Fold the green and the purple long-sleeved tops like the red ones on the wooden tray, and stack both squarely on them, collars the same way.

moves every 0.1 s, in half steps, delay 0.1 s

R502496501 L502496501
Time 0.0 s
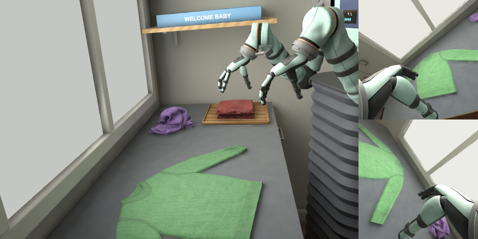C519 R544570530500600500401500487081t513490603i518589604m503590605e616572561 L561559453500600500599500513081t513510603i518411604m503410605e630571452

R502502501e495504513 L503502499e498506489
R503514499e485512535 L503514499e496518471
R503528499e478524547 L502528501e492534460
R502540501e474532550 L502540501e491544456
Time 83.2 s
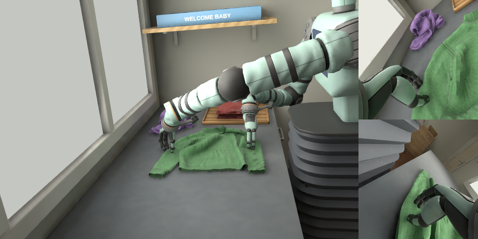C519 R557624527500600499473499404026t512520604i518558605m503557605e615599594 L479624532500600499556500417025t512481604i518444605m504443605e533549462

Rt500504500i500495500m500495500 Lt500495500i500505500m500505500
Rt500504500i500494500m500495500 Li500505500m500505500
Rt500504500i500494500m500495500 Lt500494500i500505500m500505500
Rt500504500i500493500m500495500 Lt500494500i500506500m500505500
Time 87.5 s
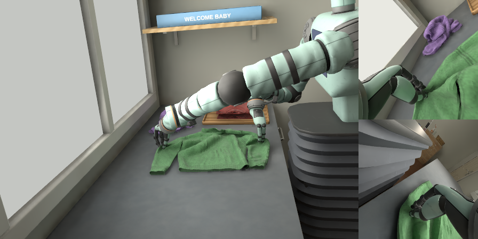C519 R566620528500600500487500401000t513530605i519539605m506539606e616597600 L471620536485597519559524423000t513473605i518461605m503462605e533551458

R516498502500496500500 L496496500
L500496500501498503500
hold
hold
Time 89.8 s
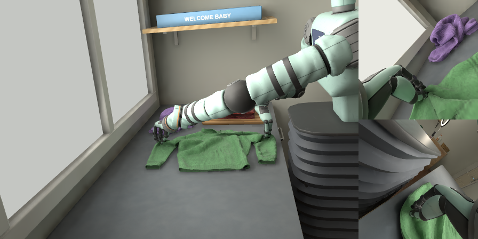C519 R573619536500600500498500400000t512530605i519539605m506540606e622594606 L470620547474593527563537432000t513473605i519461605m503462605e538559466

R511498517503494499500 L502496524505496504500e518520531
R511498517501494498500 L502496524504496506500e519516535
R513500518500496500500 L502498522506494507500e522514538
R513500518500496500500 L500498522506494507500e523508541
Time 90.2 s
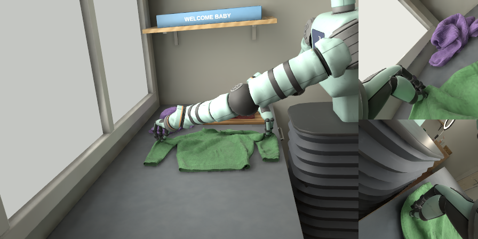C519 R575620540500600500502500400000t512530605i519539605m506540606e624592610 L469620553470591529564542436000t513473605i518461604m503462605e541563472

R511498515500496500500 L501498520506496507500
R508498512500496500500 L503500516504496506500
R505498508 L502498511
L502498505502498501500
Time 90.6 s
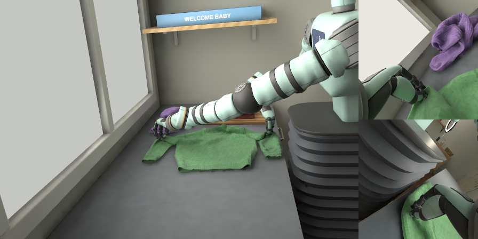C519 R577620544500600500505500400000t512530605i519539605m506540606e627590612 L469620557466589531565546439000t513473605i518461604m503462605e546565480

R503498499
hold
hold
hold
hold
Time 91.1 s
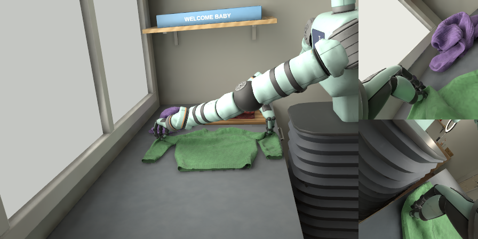C519 R577620544500600500505500400000t512530605i519539605m506540606e627590613 L469620558466588532565547440000t513473605i518461604m503462605e547564482

hold
L506494496
hold
hold
hold
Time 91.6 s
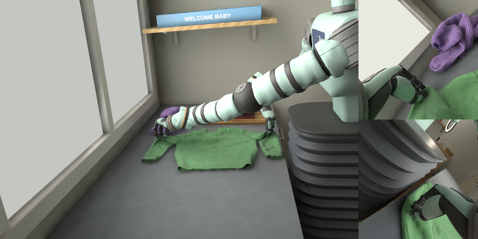C519 R577620544500600500505500400000t512530605i519539605m506540606e627590613 L469620558466588532565547440000t513473605i518461604m503462605e547565481

Lt502477491i497513493
L503498497t502484495i498506497m501500499
L503500497t501497499i500491501m500488501
L503500497t500507500i500482502m500482501
L503500497t500510500i500480500m501484500
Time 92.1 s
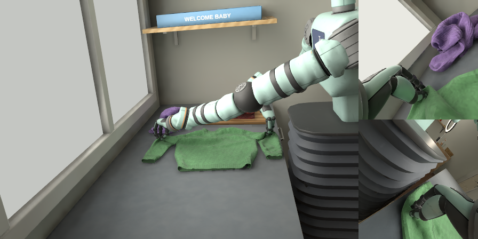C519 R577620544500600500505500400000t512530605i519539605m506540606e627590613 L469621558466588532565547440001t512472604i518459605m503458605e547565482

Lt500511500m501487499
Lt500505500i500494499m501494499
Lm500497500
hold
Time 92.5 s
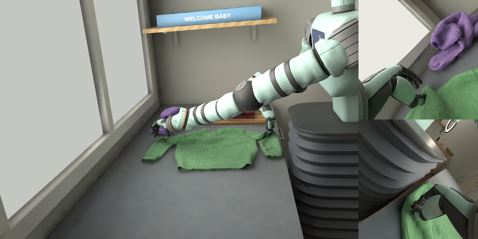C519 R577620544500600500505500400000t512530605i519539605m506540606e627590613 L469621558466588532565547440028t512481604i518440605m504441605e547564483

hold
L503492497498500499500t500501500i500499500m500499500
L504486495498502499500
L505476493497504497500
L509468493494504493500
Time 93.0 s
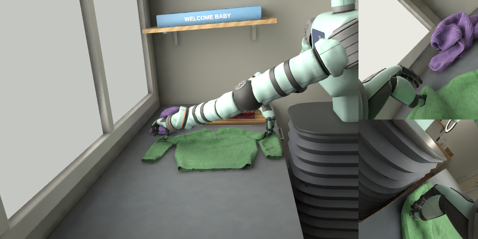C519 R577620544500600500505500400000t512530605i519539605m506540606e627590613 L469620558466589531565546439029t512482604i518440605m504440605e546564482

L513460488491506490500
L520456482491510490500
L532454472489514489500
L542452463488516487500
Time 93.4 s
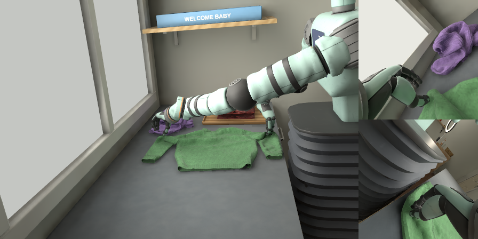C519 R577620544500600500505500400000t512530605i519539605m506540606e627590613 L471613556473592527564538433030t512482604i518439605m504439605e539559471

L549458456487518489500
L552470453488520491500
L551476451490520492500
L550480448492520493500
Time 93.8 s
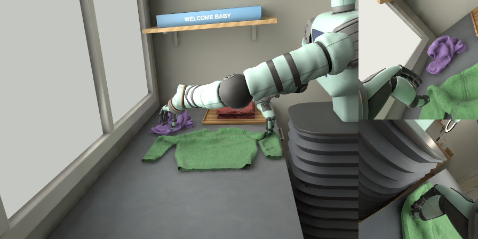C519 R577620544500600500505500400000t512530605i519539605m506540606e627590613 L481605547483596521557527422030t512482604i518439605m504439605e533552455

L549482444492520493500
L551484440492520493500e496462438
L551484440493520495500
L551486440493520495500
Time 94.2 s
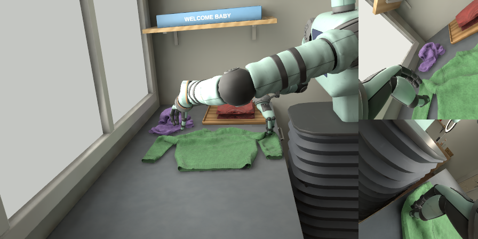C519 R577620544500600500505500400000t512530605i519539605m506540606e627590613 L492602535490598517546519413030t512482604i518439605m504439605e532545440

L552488441493520495500
L556488444493520497500
L557490451493520497500
L558492456494520498500
